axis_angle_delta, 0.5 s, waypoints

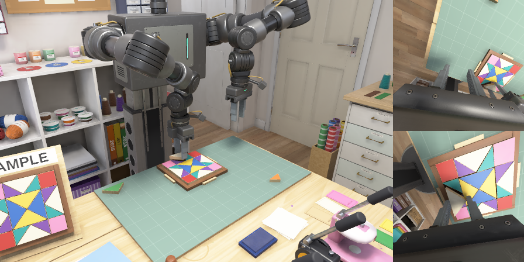R 336 -90 60, 0 -1 -100, 100 0 0, 38. L 396 133 177, 0 0 -100, 25 -97 1, 42. Base. Camera 1165 -604 604, -74 52 -42, 58 82 0

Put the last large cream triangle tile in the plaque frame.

right position: -0.8 0.8 -0.5; rotation: 0.10 0.06 0.99 3.7; gripper: 3.2
left position: -0.1 0.6 0.4; rotation: 0.10 0.09 -0.99 3.2
base: 0.0 0.0 0.0
